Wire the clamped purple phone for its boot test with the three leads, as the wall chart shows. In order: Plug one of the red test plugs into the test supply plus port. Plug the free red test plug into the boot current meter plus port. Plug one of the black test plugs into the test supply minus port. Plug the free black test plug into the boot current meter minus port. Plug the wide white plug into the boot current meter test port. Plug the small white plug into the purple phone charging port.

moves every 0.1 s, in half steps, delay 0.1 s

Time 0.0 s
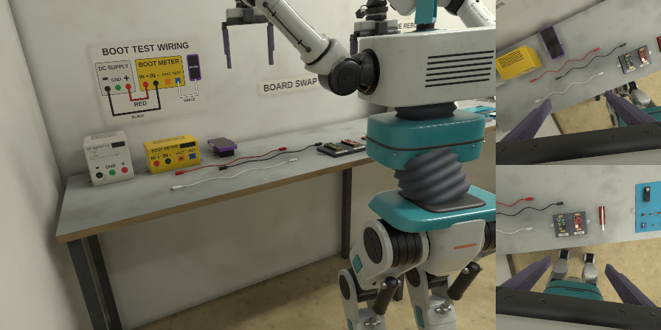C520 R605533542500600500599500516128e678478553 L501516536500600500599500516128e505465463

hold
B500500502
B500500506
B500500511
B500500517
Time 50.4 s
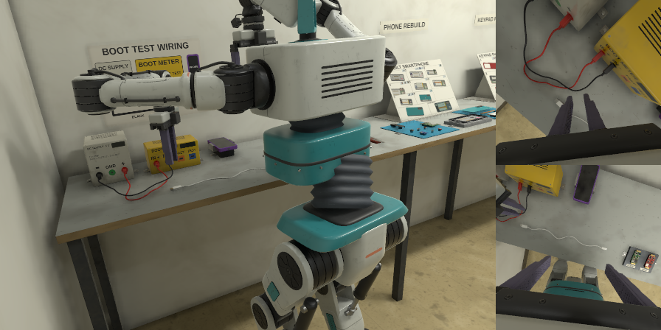C520 R506533525500600500585500553128e569478563 L430587513499600500509500600026e412518439

L519518446500442498500e503506454
L521524443500448498500
L516522455500460498500
L511518470500472498500
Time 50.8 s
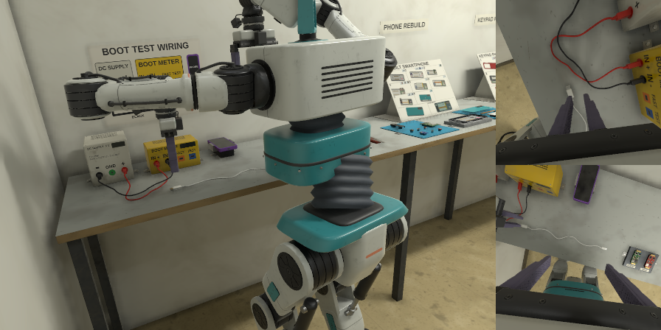C520 R506533525500600500585500553128e569478563 L434591503499600500471499596026e413520431

L505510488500484500500
hold
L502500500
hold
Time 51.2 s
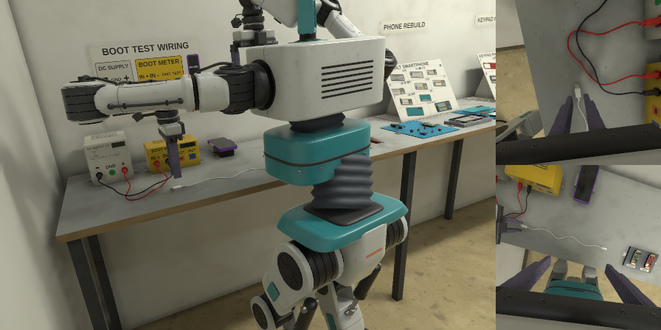C520 R506533525500600500585500553128e569478563 L435593499499600500458499591026e413521427

L500502500
L500518500
L500534498500500498500
L498542499
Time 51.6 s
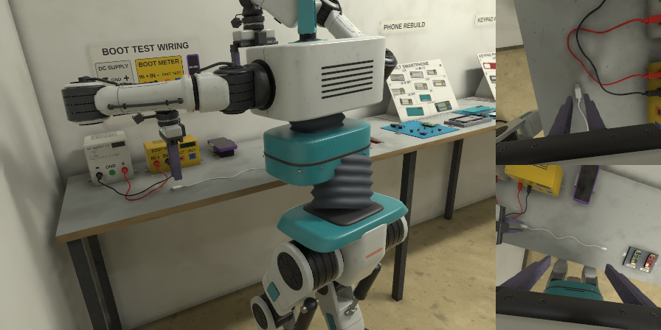C520 R506533525500600500585500553128e569478563 L436596498500600500458500591026e413521427

L500540500
L500530500500502500500
L500518500
hold
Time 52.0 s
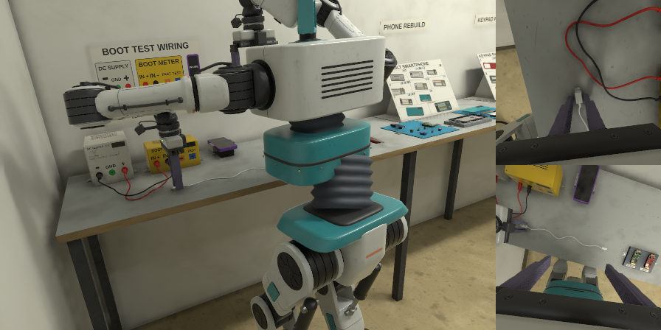C520 R506533525500600500585500553128e569478563 L435604498500600499459501591026e413524428

hold
L500500500500500500474
hold
hold
hold
